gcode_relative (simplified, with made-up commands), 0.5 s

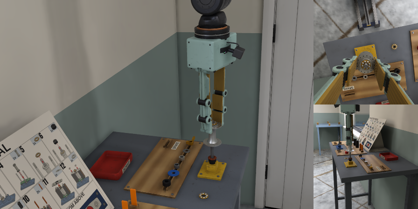R 763 -93 164, 0 0 -100, 33 94 0, 47. Camera 548 861 612, 34 -86 -37, -94 -35 -6

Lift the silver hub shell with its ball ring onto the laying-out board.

G91 G1 X1.2 Y-0.1 Z68.1 A-0.1 B-0.1 C0.5 S38.5
